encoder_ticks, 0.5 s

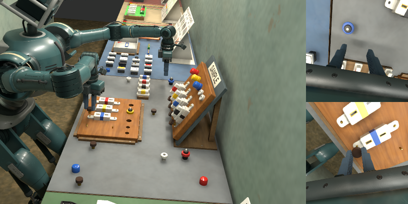R joints 108 30 -96 130 -76 82 -162, 292 -68 875, 0 0 -100, 99 -16 0, 21. L joints 90 52 -79 70 85 -99 26, 554 391 888, 4 1 -100, 14 -99 0, 48. Torso joints 261. Base. Camera 696 -1318 1595, -10 88 -46, 98 15 8
3275,2385,951,3527,1178,2984,201,21,3077,2636,1150,2840,3017,927,2339,48,261,0,0,2048

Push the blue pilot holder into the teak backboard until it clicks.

3271,2384,947,3527,1171,2981,204,0,3070,2592,1134,2683,2998,970,2222,48,260,0,0,2048
